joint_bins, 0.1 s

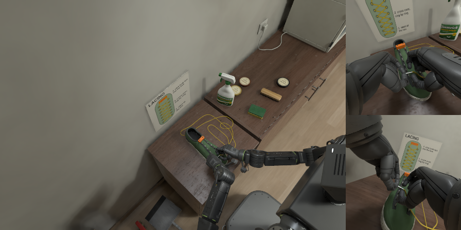R joints 2 19 -44 115 -27 -41 71, 467 10 101, 46 47 -75, 87 -6 50, 4, tips 14 27 90, 15 52 92, 6 36 62, -8 34 55, -18 33 50. L joints 39 39 -70 118 14 -60 91, 465 26 102, 6 -47 -88, -100 -5 -4, 0, tips 14 -32 90, 16 -44 91, 6 -37 55, -8 -35 48, -18 -34 44. Torso joints 779. Base. Camera 256 398 1295, 41 -29 -86, -71 -70 -10

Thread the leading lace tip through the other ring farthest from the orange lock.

128 128 128 128 128 128 128 3 128 130 128 128 126 128 128 128 128 128 128 128 128 128 128 128 128 128 128 128 128 128 0 128 128 128 128 128 128 128 128 128 128 128 128 128 128 128 128 128 128 128
